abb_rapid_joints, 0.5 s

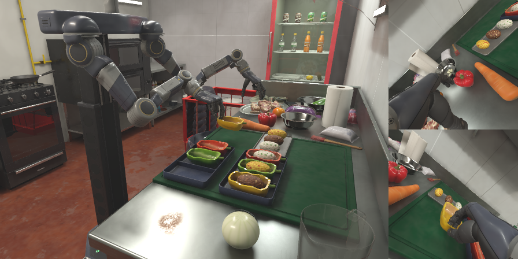R joints -22 44 -59 81 -17 -93 76, 469 151 991, 31 -1 -95, 95 -2 31, 1, tips 15 41 125, 24 56 126, 7 57 126, -9 41 58, -21 40 53. L joints 55 48 -21 73 40 -88 -34, 530 489 1026, 0 0 -100, -99 13 0, 92, tips 16 7 124, 24 -100 125, 6 -100 125, -10 -41 66, -21 -39 60. Torso joints 671. Base. Camera 890 -904 1350, -43 83 -35, 89 46 -1
T_ROB_R: MoveAbsJ [-22.3,43.8,-59.4,80.9,-17.2,-93.4,76.1], vmax, fine, tool0;
T_ROB_R: g_MoveTo 1.0;
T_ROB_R: Set_thumb [14.8,40.6,124.9];
T_ROB_R: Set_index [23.7,56.0,125.9];
T_ROB_R: Set_middle [6.6,57.2,125.7];
T_ROB_R: Set_ring [-9.4,40.7,57.5];
T_ROB_R: Set_little [-21.2,40.1,52.7];
T_ROB_L: MoveAbsJ [54.7,48.2,-21.1,73.1,40.1,-87.9,-34.2], vmax, fine, tool0;
T_ROB_L: g_MoveTo 91.7;
T_ROB_L: Set_thumb [15.5,6.7,123.8];
T_ROB_L: Set_index [23.7,-99.9,125.2];
T_ROB_L: Set_middle [6.0,-100.2,124.9];
T_ROB_L: Set_ring [-9.8,-40.5,65.7];
T_ROB_L: Set_little [-21.4,-39.2,59.6];
Set_torso [670.8];
Set_base [0.0,0.0,0.0];

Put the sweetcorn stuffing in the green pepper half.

T_ROB_R: MoveAbsJ [4.4,30.0,-67.4,103.8,-22.8,-90.7,62.1], vmax, fine, tool0;
T_ROB_R: g_MoveTo 0.0;
T_ROB_R: Set_thumb [16.3,54.5,120.1];
T_ROB_R: Set_index [22.4,48.6,123.0];
T_ROB_R: Set_middle [5.5,49.8,121.7];
T_ROB_R: Set_ring [-10.1,42.4,55.8];
T_ROB_R: Set_little [-21.6,42.0,50.9];
T_ROB_L: MoveAbsJ [47.4,46.8,-23.4,73.8,34.7,-82.9,-24.1], vmax, fine, tool0;
T_ROB_L: g_MoveTo 91.9;
T_ROB_L: Set_thumb [15.5,6.5,123.9];
T_ROB_L: Set_index [23.7,-100.4,125.2];
T_ROB_L: Set_middle [6.0,-100.3,124.9];
T_ROB_L: Set_ring [-9.9,-40.0,66.4];
T_ROB_L: Set_little [-21.2,-39.2,59.8];
Set_base [-0.1,0.1,0.0];
